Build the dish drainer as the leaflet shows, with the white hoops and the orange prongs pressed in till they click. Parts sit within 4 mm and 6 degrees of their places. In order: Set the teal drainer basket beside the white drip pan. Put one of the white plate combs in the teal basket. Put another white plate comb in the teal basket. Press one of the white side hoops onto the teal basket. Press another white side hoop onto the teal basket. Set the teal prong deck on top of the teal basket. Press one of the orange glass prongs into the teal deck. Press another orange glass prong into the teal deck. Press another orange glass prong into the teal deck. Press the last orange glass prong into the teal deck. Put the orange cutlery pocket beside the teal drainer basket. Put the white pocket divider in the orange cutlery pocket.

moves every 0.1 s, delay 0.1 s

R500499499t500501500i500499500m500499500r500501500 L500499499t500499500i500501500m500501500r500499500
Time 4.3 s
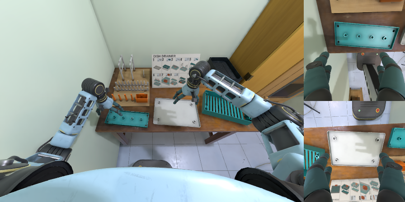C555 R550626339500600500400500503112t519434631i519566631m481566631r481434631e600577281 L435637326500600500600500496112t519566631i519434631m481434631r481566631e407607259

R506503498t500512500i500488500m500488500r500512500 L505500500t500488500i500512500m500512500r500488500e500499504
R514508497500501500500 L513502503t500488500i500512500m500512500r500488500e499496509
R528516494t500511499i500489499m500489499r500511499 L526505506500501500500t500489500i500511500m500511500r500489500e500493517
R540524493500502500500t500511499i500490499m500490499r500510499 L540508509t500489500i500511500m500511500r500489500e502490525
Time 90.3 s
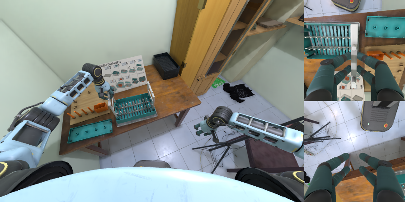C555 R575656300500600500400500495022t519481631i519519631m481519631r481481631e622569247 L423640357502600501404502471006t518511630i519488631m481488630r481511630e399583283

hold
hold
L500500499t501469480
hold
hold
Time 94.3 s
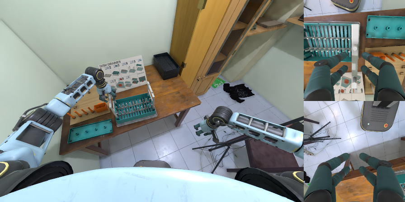C555 R575656300500600500400500495022t519481631i519519631m481519631r481481631e622569247 L423645357502600500404502471032t518525631i519476631m481476631r481524631e400584284

L499480499t500520500i500480500m500480500r500520500
L500464499t500517500
L499454498500499500500
L497450497500495500500
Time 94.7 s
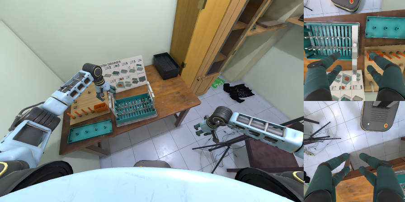C555 R575656300500600500400500495022t519481631i519519631m481519631r481481631e622569247 L423638357502600500404502471067t518543631i519459631m481459631r481541631e399583284

L492454495500491500500r500502500
L485467491500489500500
L477482488500487500500
L469500483499485500500e481495483
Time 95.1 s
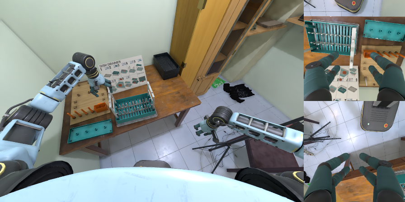C555 R575656300500600500400500495022t519481631i519519631m481519631r481481631e621569247 L420624356501600501408502462071t518544631i519456631m481456631r481544631e395579283

L464514481499482500500
L462525479499479500500
L463531480500477500500
L465533481500476500500
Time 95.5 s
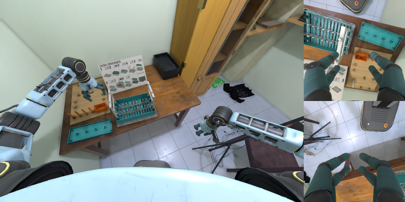C555 R575656300500600500400500495022t519481631i519519631m481519631r481481631e622569248 L409629350501600501418502443071t518544631i519456631m481456631r481544631e389578276

L467534482500476501500
L470534482500476501500
L472535482500476501500
L474535482500476500500
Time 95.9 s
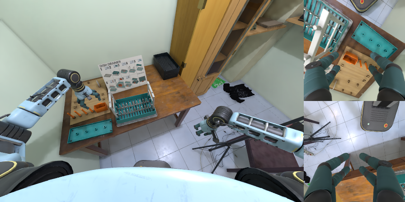C555 R575656300500600500400500495022t519481631i519519631m481519631r481481631e622569248 L398640344501600501437501423071t518544631i519456631m481456631r481544631e385579269

L475536481500476500500
L476536481500476500500
L478536480500476500500
L480537480500476500500
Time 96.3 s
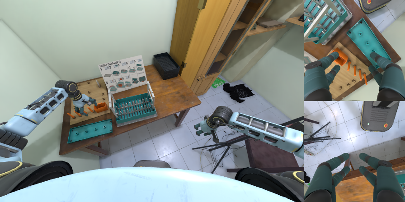C555 R575656300500600500400500495022t519481631i519519631m481519631r481481631e622569248 L389652339501600501461501408071t518544631i519456631m481456631r481544631e383581264

L481539479500476501500
L481541478500476501500
L482542476500476500500
L482544475500476500500
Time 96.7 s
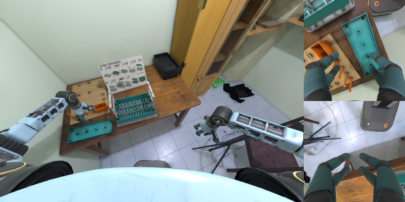C555 R575656300500600500400500495022t519481631i519519631m481519631r481481631e622569248 L383666332500600500488500401071t518544631i519456631m481456631r481544631e383584260

L483546473500477500500
L485547473499479501500
L487545474499481501500
L490537478500485501500
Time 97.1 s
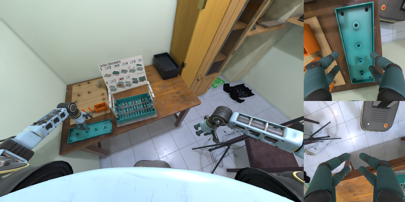C555 R575656300500600500400500495022t519481631i519519631m481519631r481481631e622569248 L377682324500600500514500401071t518544631i519456631m481456631r481544631e386588258

L492528483500489500500
L495517489
hold
hold
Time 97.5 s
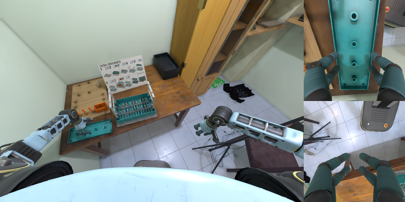C555 R575656300500600500400500495022t519481631i519519631m481519631r481481631e622569248 L375691318501600499526499403071t518544631i519456631m481456631r481544631e389593257

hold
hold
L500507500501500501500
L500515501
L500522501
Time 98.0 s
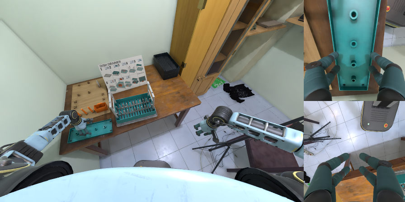C555 R575656300500600500400500495022t519481631i519519631m481519631r481481631e622569248 L374692318500600500526500403071t518544631i519456631m481456631r481544631e389593257

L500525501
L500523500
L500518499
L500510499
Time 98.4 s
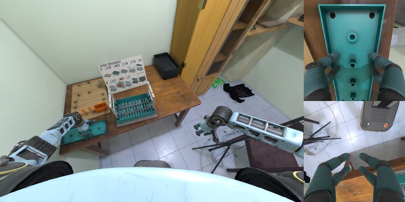C555 R575656300500600500400500495022t519481631i519519631m481519631r481481631e622569248 L374700319500600500526500403071t518544631i519456631m481456631r481544631e396597262

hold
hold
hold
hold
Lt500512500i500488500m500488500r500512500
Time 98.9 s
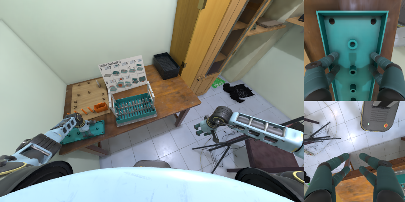C555 R575656300500600500400500495022t519481631i519519631m481519631r481481631e622569248 L374702319500600500526500403071t518544631i519456631m481456631r481544631e398598265

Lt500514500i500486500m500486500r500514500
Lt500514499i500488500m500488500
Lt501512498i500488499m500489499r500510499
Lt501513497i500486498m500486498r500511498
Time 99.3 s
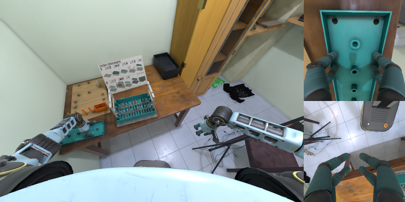C555 R575656300500600500400500495022t519481631i519519631m481519631r481481631e622569248 L374702319500600501526501403081t518550633i519453633m481452632r481550632e398598265

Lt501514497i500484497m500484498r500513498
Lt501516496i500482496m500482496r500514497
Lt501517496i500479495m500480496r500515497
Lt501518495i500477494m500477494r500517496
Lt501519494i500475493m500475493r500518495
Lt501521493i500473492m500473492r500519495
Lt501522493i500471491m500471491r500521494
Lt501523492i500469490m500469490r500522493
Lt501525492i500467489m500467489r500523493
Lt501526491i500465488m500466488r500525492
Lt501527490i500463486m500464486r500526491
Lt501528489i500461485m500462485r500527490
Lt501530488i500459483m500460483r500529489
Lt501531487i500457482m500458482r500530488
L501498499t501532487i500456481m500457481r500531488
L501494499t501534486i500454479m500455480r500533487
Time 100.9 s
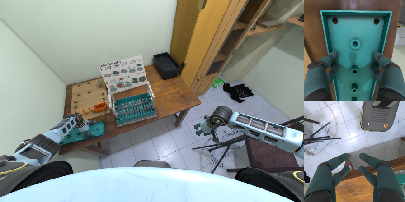C555 R575656300500600500400500495022t519481631i519519631m481519631r481481631e622569248 L374702319499600501526501403082t518551633i519453633m481452633r481550633e398598265

L500489499t501535485i500453477m500454478r500534486
L500484499i500452477m500452477r500536486
L500477499t501536485i500451476m500451476r500537485
L501470499i500450474m500450474r500539483
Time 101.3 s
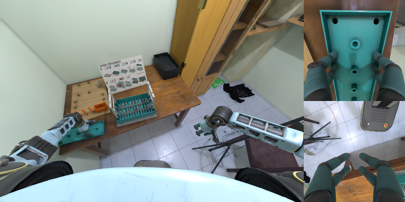C555 R575656300500600500400500495022t519481631i519519631m481519631r481481631e622569247 L374700319500600500526500403082t518550633i519452633m481452633r481550633e396597262

L501458499t501537484r500540482e472476481
L501447500t501538484r500541481e468468480
L502438500r500543480
L503433501t501539483r500544478
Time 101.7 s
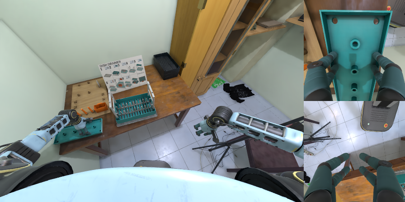C555 R575656300500600500400500495022t519481631i519519631m481519631r481481631e622569248 L374688319500600501526501404082t518550633i519452633m481452633r481550633e387591256

L504429502m500450474r500545477
L505428503r500545476
L506428505r500546475
L508429508r500547474
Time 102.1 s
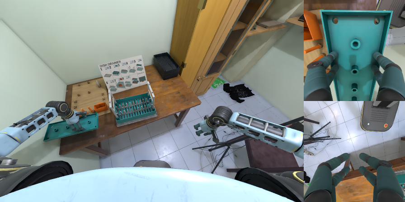C555 R575656300500600500400500495022t519481631i519519631m481519631r481481631e622569248 L375665320500600501526501404082t518551633i519453633m481453633r481551633e377577250

L510430511500499500500r500547475
L513432515
L516439520
L520449525
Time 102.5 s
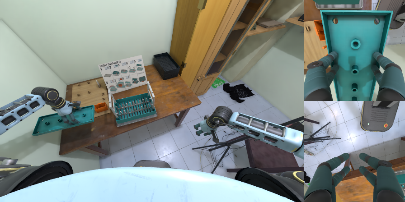C555 R575656300500600500400500495022t519481631i519519631m481519631r481481631e622569248 L378643323500600501527501404082t518551633i519453633m481453633r481551633e373565250

L526465530
L532479534
L542490537
L552495537
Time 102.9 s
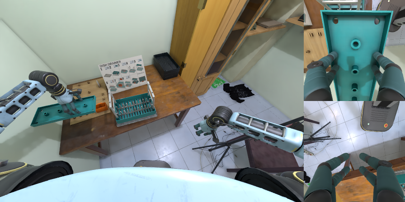C555 R575656300500600500400500495022t519481631i519519631m481519631r481481631e622569248 L386629333500600500527500404082t518552633i519453633m481453633r481551633e377571257

L559497535
L563497532
L564497530
L565498528
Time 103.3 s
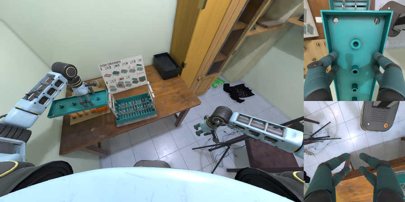C555 R575656300500600500400500495022t519481631i519519631m481519631r481481631e622569247 L404629345500600500527500404082t518552633i519454633m481453633r481551633e387580270

L565498527
L566498526500500500500
L566498525
L566498524
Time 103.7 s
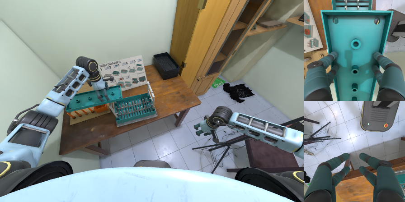C555 R575656300500600500400500495022t519481631i519519631m481519631r481481631e622569247 L425629354500600500528500404082t518552633i519454633m481453633r481552633e400584283

L565498523501500501500
L562499522
L555502519
L546505516
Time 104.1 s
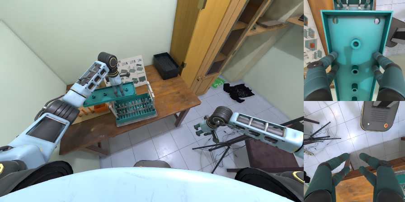C555 R575656300500600500400500495022t519481631i519519631m481519631r481481631e622569247 L447629363499600500528500404082t518552633i519454633m481453633r481552633e416584293

L531510510
L517513505
L506512501t502537484
hold
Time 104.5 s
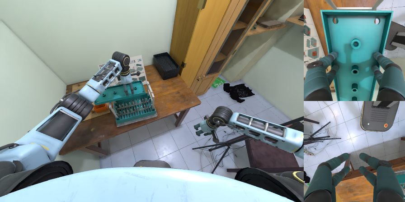C555 R575656300500600500400500495022t519481631i519519631m481519631r481481631e621569247 L459632367499600500528500404082t518552633i519454633m481453633r481552633e427582298

L499502499i500448475
Lt502536483
hold
hold
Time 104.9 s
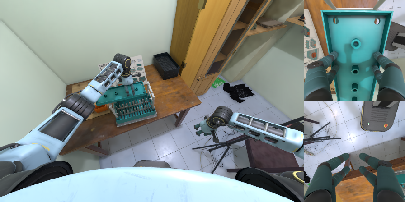C555 R575656300500600500400500495022t519481631i519519631m481519631r481481631e621569247 L460634368499600500528501404082t519552633i519454633m481454633r481552633e428582298

L496497498500499500500
L493496498
L491496498500499501500
L491496498501499501500e494496501
L494497498
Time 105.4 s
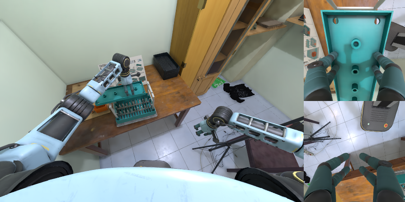C555 R575656300500600500400500495022t519481631i519519631m481519631r481481631e621569247 L458633368500600501529501404082t519552633i519454633m481454633r481552633e427583297

hold
hold
hold
L499503498499500501500
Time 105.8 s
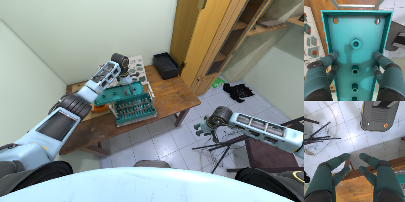C555 R575656300500600500400500495022t519481631i519519631m481519631r481481631e621569247 L457633368499600502529502404082t519552633i519454633m481454633r481552633e425582297

L499508498
L499511498
L499512498500501501500
L499511499
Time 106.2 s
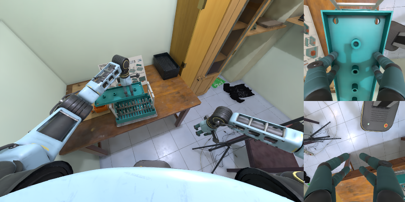C555 R575656300500600500400500495022t519481631i519519631m481519631r481481631e621569247 L457636368498600501529501404082t519552633i519454633m481454633r481552633e426583297

L499510499
L499507499
Lt500537484m500448475
hold
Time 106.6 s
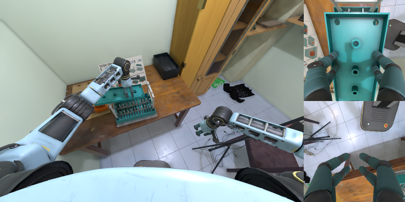C555 R575656300500600500400500495022t519481631i519519631m481519631r481481631e621569247 L457639368497600501528502404082t520552633i519454633m481454632r481552633e427583297

hold
Lt499536483
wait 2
L499499499t499518493i500476492m500477493r500522491
L499498499t499499498i500492498m500494498r500499498
Lt499495498i500498498m500499498r500493498
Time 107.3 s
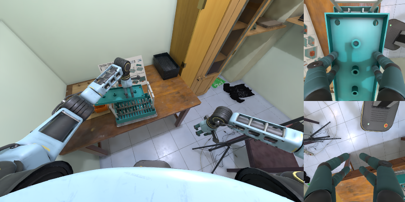C555 R575656300500600500400500495022t519481631i519519631m481519631r481481631e621569247 L457639368497600501528502404082t520552633i519454633m481454632r481552632e427583297

Lt499491499i500501499m500502499r500497499
Lt500496500m500504500r500495500
Lt500496500i500505500m500504500r500496500
Lt500486499i500522498m500523498r500475498
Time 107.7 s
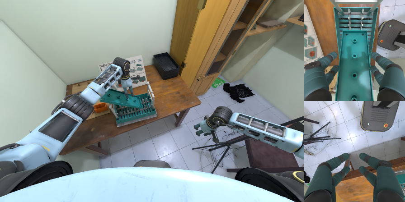C555 R575656300500600500400500495022t519481631i519519631m481519631r481481631e621569247 L457639368498600501528501404075t519545631i519453631m481455631r481547631e427583297

Lt500498500i500502500m500501500r500497500
Lr500503500
Li500492500
L498499498
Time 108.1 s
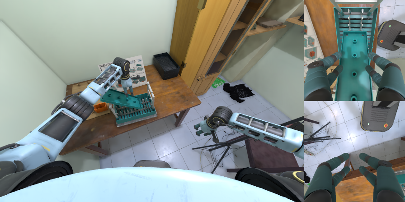C555 R575656300500600500400500495022t519481631i519519631m481519631r481481631e621569247 L457639368498600501528501404063t519541631i519461631m481462631r481538631e426583297

hold
hold
hold
hold
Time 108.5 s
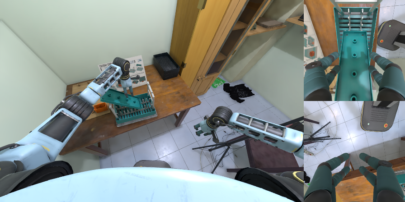C555 R575656300500600500400500495022t519481631i519519631m481519631r481481631e621569247 L457639367498600501528501404069t519543631i519457631m481457631r481543631e426584297

hold
L500500498 B501501500
L501500496 B502502500
L501500495 B503502500
L501500494 B504503500
L502499493 B505504500
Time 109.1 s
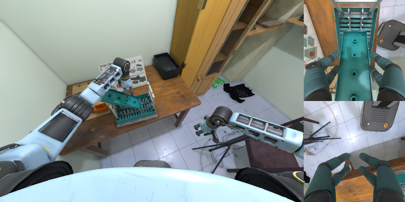C555 R575656300500600500400500495022t519481631i519519631m481519631r481481631e621569248 L457639367498600501528501404069t519543631i519457631m481457631r481543631e426584297

L503499492 B506504500
L504499491 B506504500
L505500490 B507505500
L506500489 B508506499
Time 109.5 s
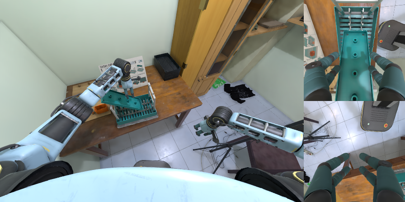C555 R575656300500600500400500495022t519481631i519519631m481519631r481481631e621569247 L459639365498600501528501404069t519543631i519457631m481457631r481543631e425585296

L506500488 B508506499
L506500487 B508507500
L507499486 B509507500
L508499485500499500500 B511508500
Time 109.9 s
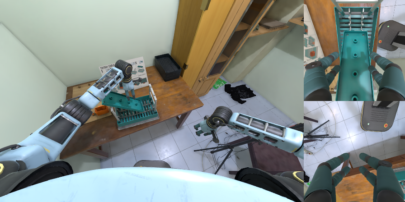C555 R575656300500600500400500495022t519481631i519519631m481519631r481481631e621569247 L461639361498600501528502404069t519543631i519457631m481457631r481543631e424587294

L508500485 B511508500
L509500485 B511508499
L509500483 B512508499
L510499482 B512509500
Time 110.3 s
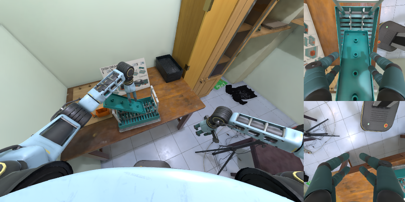C555 R575656300500600500400500495022t519481631i519519631m481519631r481481631e621569247 L464639357498600501529502404069t519543631i519457631m481457631r481543631e423589292

L510499482 B512510500
L510500482 B513510499
L510500481 B513510499
L510500482 B513510500
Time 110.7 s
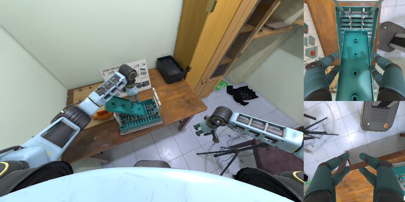C555 R575656300500600500400500495022t519481631i519519631m481519631r481481631e621569248 L467639351497600501529502404069t519543631i519457631m481457631r481543631e422592290

L511500481 B514510500
L511499480 B514510499
L511500480 B513510499
L511500480 B513510500
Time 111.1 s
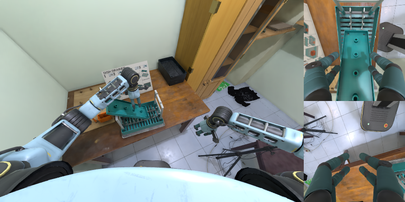C555 R575656300500600500400500495022t519481631i519519631m481519631r481481631e621569248 L471639345498600501529502404069t519543631i519457631m481457631r481543631e422594288

L511499480 B514510500
L511499481 B514510499
L511500482 B513510499
L511500482e500503498 B513510500
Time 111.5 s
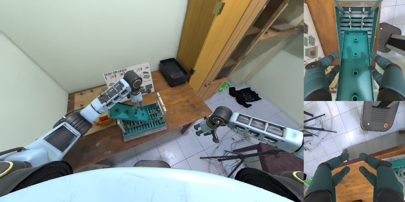C555 R575656300500600500400500495022t519481631i519519631m481519631r481481631e621569248 L475639339498600501529502404069t519543631i519457631m481457631r481543631e422596286

L510499481 B513510500
L510499481 B513509500
L509500482 B512509499
L510500483 B512509499
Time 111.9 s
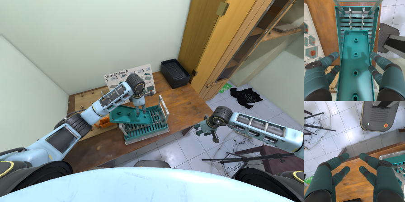C555 R575656300500600500400500495022t519481631i519519631m481519631r481481631e621569248 L479638333498600501529502404069t519543631i519457631m481457631r481543631e422598285

L509500483 B511509500
L509499484500499500500 B511508500
L508499485 B510507500
L508499486 B510507500
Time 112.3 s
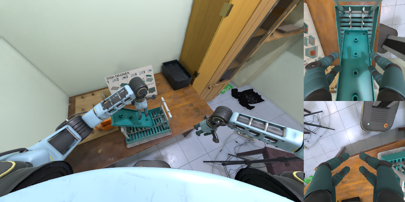C555 R575656300500600500400500495022t519481631i519519631m481519631r481481631e621569247 L482639328497600501529502404069t519543631i519457631m481457631r481543631e423599283

L508500487 B509507500
L507500487 B508506499
L506500488 B508506499
L505499488 B507505500
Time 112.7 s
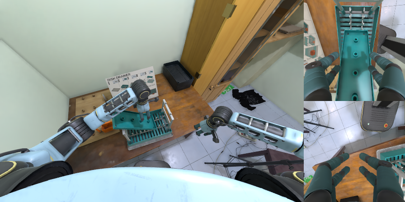C555 R575656300500600500400500495022t519481631i519519631m481519631r481481631e621569247 L485638323497600501530502405069t519543631i519457631m481457631r481543631e424601282

L505499490 B506505500
L504500491 B505504500
L504500492 B505504500
L503500494 B504503500
